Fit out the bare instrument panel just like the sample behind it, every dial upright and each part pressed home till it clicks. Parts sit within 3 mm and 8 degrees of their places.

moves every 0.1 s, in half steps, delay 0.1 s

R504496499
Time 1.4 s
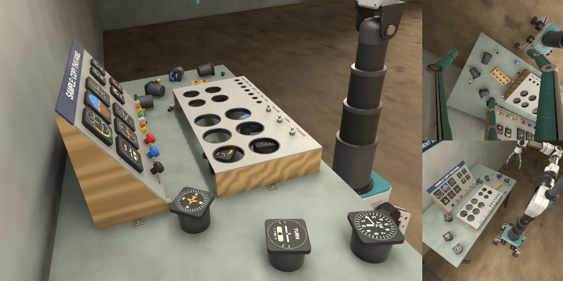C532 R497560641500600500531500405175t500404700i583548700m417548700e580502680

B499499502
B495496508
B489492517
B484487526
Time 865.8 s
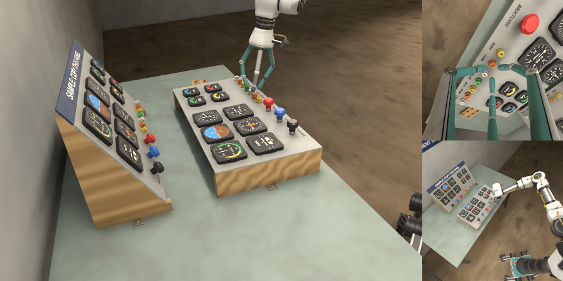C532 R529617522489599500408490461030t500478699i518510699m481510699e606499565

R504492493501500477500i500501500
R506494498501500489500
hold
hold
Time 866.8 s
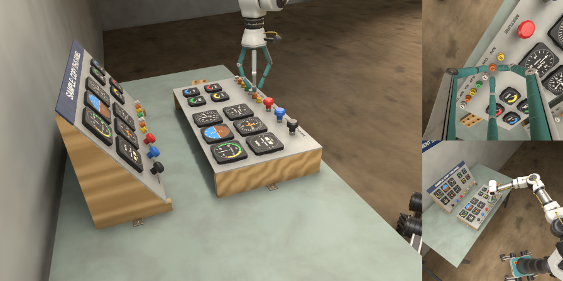C532 R529616521500600500408500461019t500485699i514508699m485508699e604501560

R504502501t500517493i478487490m522488490
R504512501t500503501i498499501m502499501
R504524501t500498503
R504532501t500499502i501501503m499501503
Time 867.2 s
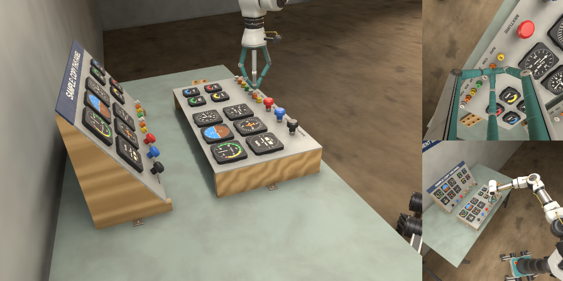C532 R529617521500600500408500461001t500493698i506503698m494504698e603502560

R504538501t500504501i497498501m503498501
R504538501t500504500i496497500m504498500
R504534501t500501500i499500500m500501500
R502530501t500516493i479488490m521488490
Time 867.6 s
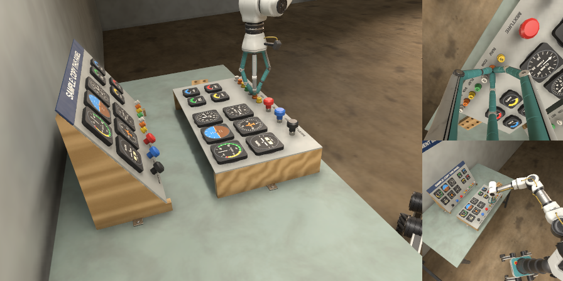C532 R529620521499600500408499461003t500493700i507504700m493504700e602503558

R502516501t500531485i461477477m539477477
R502500501t500541477i449470464m551470464
R502498501
hold
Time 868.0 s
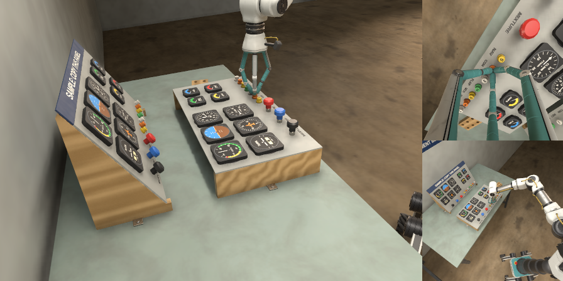C532 R529621521499600500408499461003t500493699i507504699m493504699e602503558

hold
hold
R513470500i450471465m550471465
R527444498t500531485i460477476m540477476
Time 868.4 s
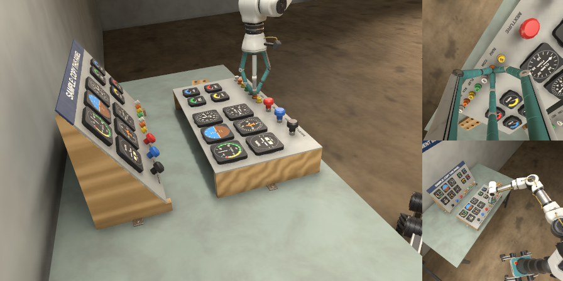C532 R529621521500600500408500461003t500493699i507504699m493504699e603503559

R547430497t500500499i487492493m513492493
R560432493t500489504i503500500m497500500
R567442488t500483505i509505501m491505501
R571446487t500490504i504503501m496504501
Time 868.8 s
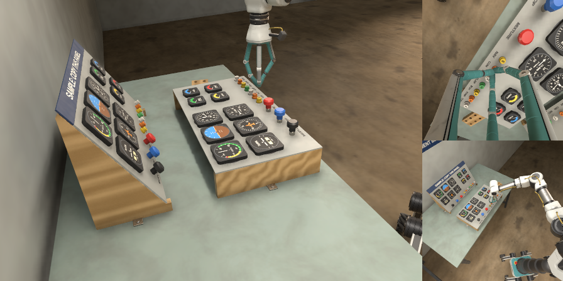C532 R536611520499600500408499461002t500495697i507503699m492503699e608497567

R573448487t500492501i507504500m493505500
R576450490t500498500i503502500m498502500
R574452491t500493500i507504500m494504500
R570452490t500497500i502501500m498501500
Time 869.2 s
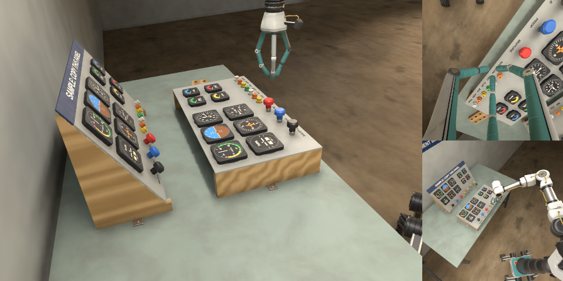C532 R547603518499600500408499461020t500484700i514508699m486508699e614492575

R572450489t500493500i506503500m494503500e530486533
R576448488t500498500i502501500m498501500
R576448488t500493500i506504500m494504500
R568454490t500490500i509506500m490505500
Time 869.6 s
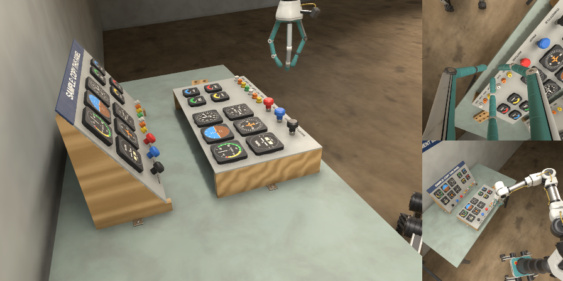C532 R558596516499600500408499461032t500477700i520511699m481511699e619489581

R550466494t500485500i513508500m486508500
R532480497t500487500i512507500m488507500
hold
R508494498
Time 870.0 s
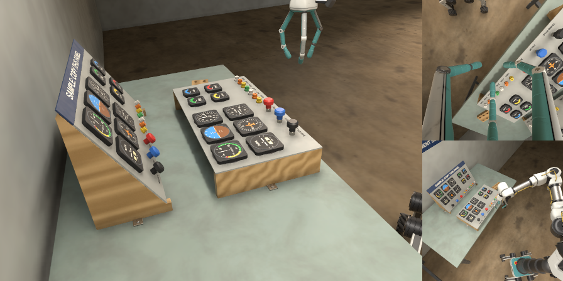C532 R566590515499600500408499461066t500460700i534520700m466520700e622487583

hold
hold
hold
hold
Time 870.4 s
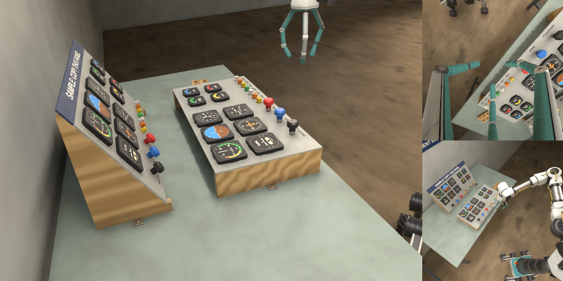C532 R567590515500600500408500461070t500459700i536521699m464521699e622487583

hold
hold
hold
hold
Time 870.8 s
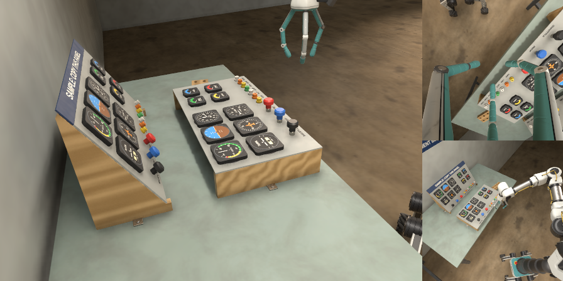C532 R566590515500600500408500461070t500459700i536521699m464521699e622487583

done
